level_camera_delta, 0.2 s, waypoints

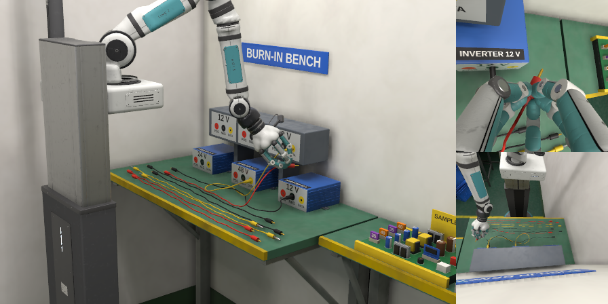R 204 567 2034, 64 76 2, -21 20 -96, 8, tips 0 -12 145, 10 -3 145, 6 9 145, -6 11 146, -12 -6 145. Base. Camera 752, 0 25 97, 100 -1 0

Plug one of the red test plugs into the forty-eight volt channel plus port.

R483468538500484501492t500502498i496502498m497496497r502493497l505504497 B500500500
